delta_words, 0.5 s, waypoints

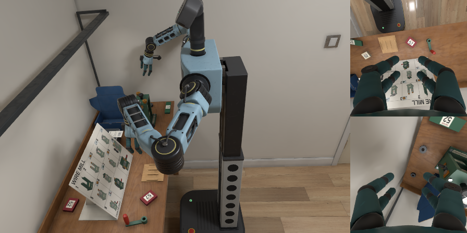R -275 793 1639, -32 92 22, 24 31 -92, 58, tips 18 -37 131, 19 37 131, -19 37 131, -19 -37 131. L -225 755 823, 1 100 0, -19 0 -98, 37, tips 19 27 131, 19 -26 131, -19 -26 131, -19 26 131. Base. Camera 1897, -5 59 80, 100 8 0

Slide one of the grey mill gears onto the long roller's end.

R down 81 tipaway 24 ccw 39 tipright 2 open 1t500500500i500500500m500500500r500500500 L right 0 tipaway 0 open 1i500500500m500500500r500499500 B500500500
